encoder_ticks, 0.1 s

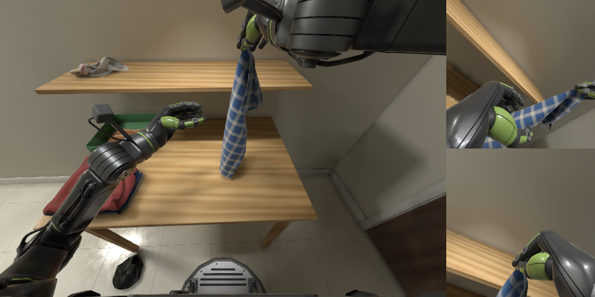R joints 133 37 -99 117 -132 66 -79, 519 -46 524, 66 29 -69, 74 -6 67, 0, tips 12 46 124, 21 47 125, 3 56 126, -12 47 122, -28 49 109. L joints 28 39 -22 139 30 -48 117, 449 66 381, 29 -96 0, -96 -29 0, 41, tips 15 -19 125, 21 -76 125, 4 -75 125, -12 -75 122, -27 -78 109. Torso joints 394. Base. Head 0 46. Camera 102 1 604, 70 0 -72, 0 -100 0
3564,2468,918,3382,543,2804,1149,0,12,46,124,21,47,125,3,56,126,-12,47,122,-28,49,109,2363,2492,1797,3628,2392,1502,3376,41,15,-19,125,21,-76,125,4,-75,125,-12,-75,122,-27,-78,109,394,0,0,2048,2047,2570

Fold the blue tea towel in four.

3564,2468,918,3382,542,2804,1149,0,19,74,110,19,31,117,4,46,121,-12,48,122,-28,48,109,2371,2358,1736,3670,2197,1347,3409,36,15,-20,125,21,-72,125,4,-74,125,-13,-74,122,-27,-76,109,394,0,0,2048,2047,2570
